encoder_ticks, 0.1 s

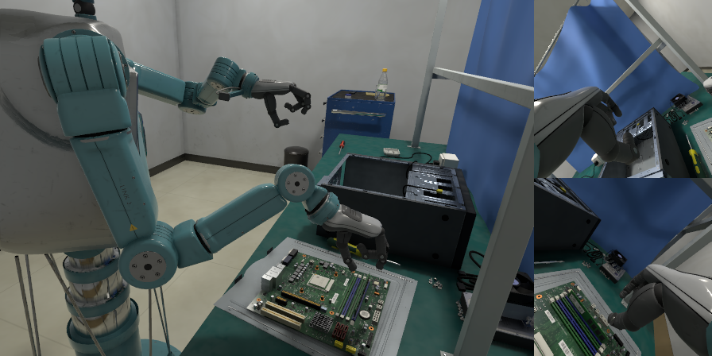R joints 13 5 12 114 164 73 -155, 502 -392 118, 21 -12 -97, 77 -59 24, 21, tips 15 22 124, 15 72 125, 6 43 74. L joints 73 18 -70 116 16 -67 57, 508 -86 342, 46 -34 -82, -66 48 -57, 23, tips 17 -21 107, 17 -73 108, 6 -44 74. Torso joints 313. Camera 93 -790 495, 40 84 -36, 91 -42 3
2191,2105,2182,3341,3914,2879,286,21,15,22,124,15,72,125,6,43,74,2881,2248,1255,3370,2225,1286,2699,23,17,-21,107,17,-73,108,6,-44,74,313

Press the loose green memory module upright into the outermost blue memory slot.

2193,2058,2222,3368,3913,2852,212,20,16,22,124,15,72,124,6,44,73,2882,2247,1255,3370,2226,1285,2699,22,16,-21,107,16,-72,108,6,-44,74,312
